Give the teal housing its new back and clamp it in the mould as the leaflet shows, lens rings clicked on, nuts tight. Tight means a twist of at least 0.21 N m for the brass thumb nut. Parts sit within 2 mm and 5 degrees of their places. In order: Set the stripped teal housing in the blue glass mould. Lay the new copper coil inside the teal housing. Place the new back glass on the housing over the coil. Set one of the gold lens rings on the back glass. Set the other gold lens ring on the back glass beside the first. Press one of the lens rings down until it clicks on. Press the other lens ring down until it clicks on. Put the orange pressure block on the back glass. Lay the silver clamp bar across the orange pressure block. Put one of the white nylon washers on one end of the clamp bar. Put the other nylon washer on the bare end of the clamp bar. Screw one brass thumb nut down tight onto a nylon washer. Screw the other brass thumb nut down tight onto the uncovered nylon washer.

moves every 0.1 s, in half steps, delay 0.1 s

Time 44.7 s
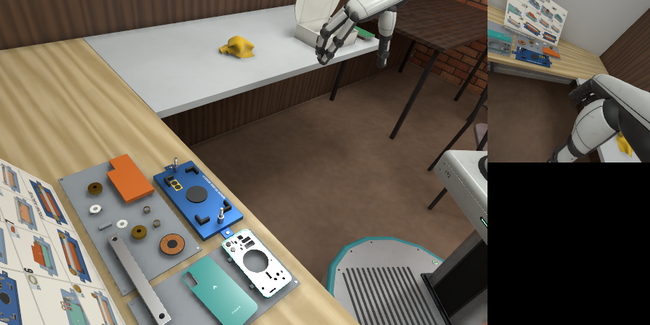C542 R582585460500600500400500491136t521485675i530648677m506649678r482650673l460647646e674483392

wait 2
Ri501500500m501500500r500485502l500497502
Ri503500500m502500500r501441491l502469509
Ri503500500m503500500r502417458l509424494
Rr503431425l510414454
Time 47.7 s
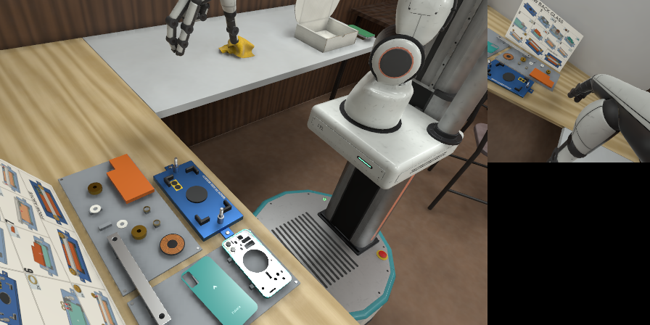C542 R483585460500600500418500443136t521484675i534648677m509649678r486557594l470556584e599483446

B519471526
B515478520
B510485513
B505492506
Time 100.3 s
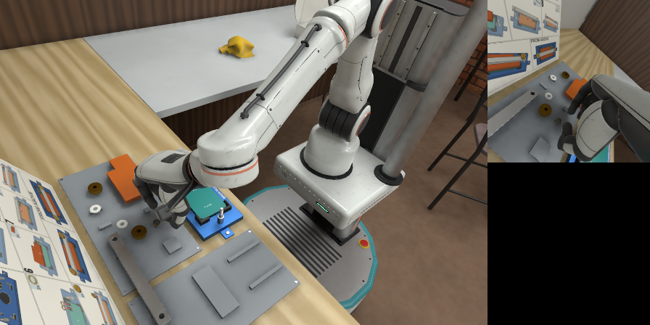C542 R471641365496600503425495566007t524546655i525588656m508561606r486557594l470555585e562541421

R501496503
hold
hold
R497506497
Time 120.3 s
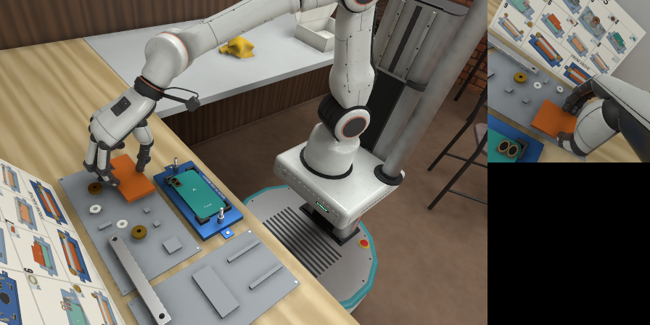C542 R447639392499600499422499438046t520533676i534598677m509602678r486557588l470556580e562537443

Rt504524494i498491498m499486496r500501496l500501497
Rt503523494m499487496r499501496l500501497
Rt503521495i499493498m499488496r499501497l500501497
Rt503519496r499501497
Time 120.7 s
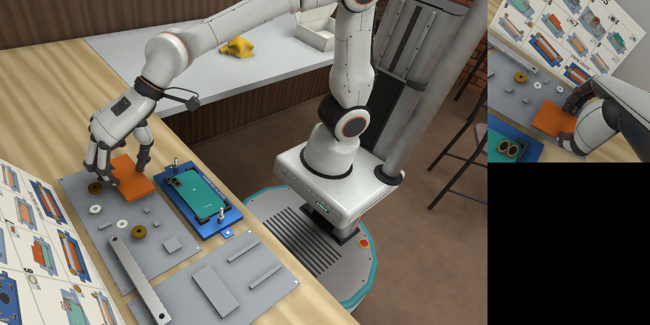C542 R447639392499600499422499438046t520533676i533598677m509602678r486558582l470558575e562537443

Rm500489497r500502498l500501498
R502496501t503518496i499494499
R502488501r500502499
R502476501
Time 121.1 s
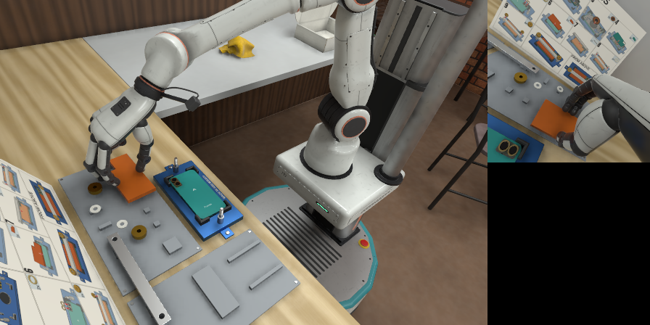C542 R447639392499600499422499438046t520533676i533598677m509602678r486560580l469559572e562536443

R502462501
R506448500t503517496
R516434498
R540436492m499490497
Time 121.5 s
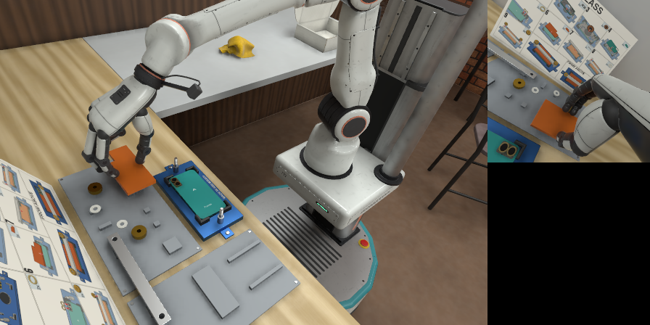C542 R447630392499600499422499438046t520533676i533598678m509603678r486561579l469559572e565536444

R568452486
R589474481500502500500
R594486479
R595494481
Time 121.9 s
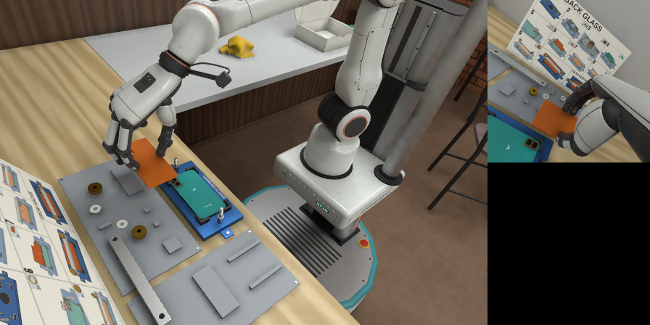C542 R463621389498600499421498439046t520533676i533599678m509603678r486561579l469559572e579533448

R595502481
R593512481499502497500
R586524482
R563534486
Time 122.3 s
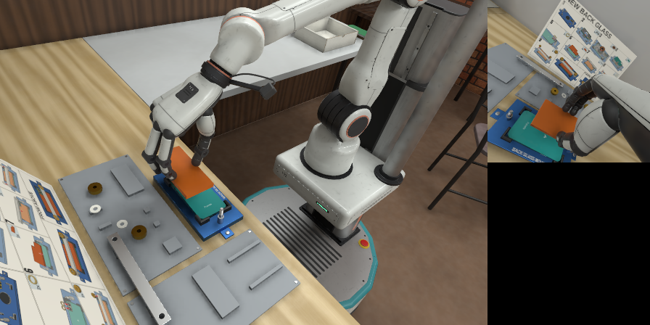C542 R483623384497600498420497440046t520533676i533599678m509603678r486561579l469559572e595534454

R531542493
R509540499
R502532501
R500520500
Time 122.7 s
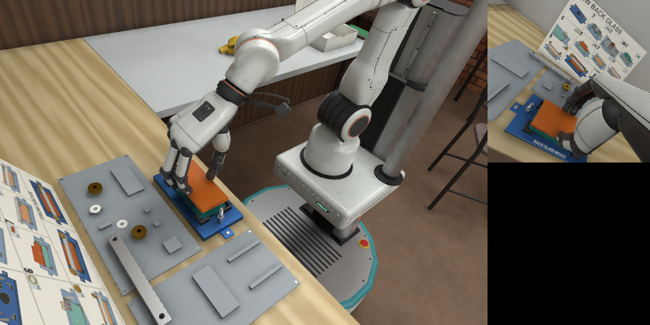C542 R489631383498600499420498440046t520533676i533599678m509603678r486561579l469559572e598534457

hold
hold
hold
hold
hold
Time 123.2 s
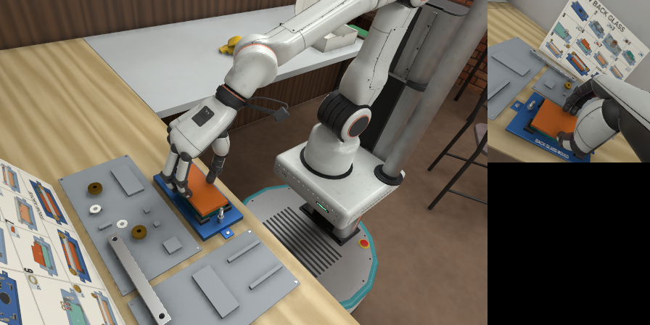C542 R489633383499600498420498439046t520533676i533599678m509603678r486561579l469559572e597534456

R499498502
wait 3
R499502502
R499504502
R499508502
R500510500
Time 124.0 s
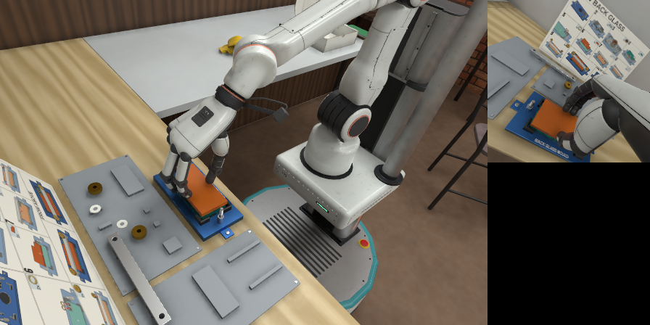C542 R489634383499600498420498439046t520533676i533599678m509603678r486561579l469559572e597534456

R500510500
R500506500
hold
hold
